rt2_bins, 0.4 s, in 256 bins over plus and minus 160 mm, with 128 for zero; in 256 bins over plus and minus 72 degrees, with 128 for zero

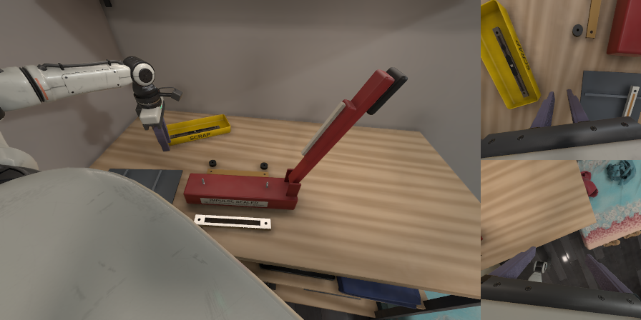R 518 -300 246, 0 0 -100, 0 -100 0, 128. L 351 587 75, 3 5 -100, -64 -76 -6, 32. Base. Head 40 46. Camera 132 52 518, 53 45 -72, 64 -77 0

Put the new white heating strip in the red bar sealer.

0 128 128 128 128 128 128 0 55 107 128 126 129 117 191 128 128 128 128 128
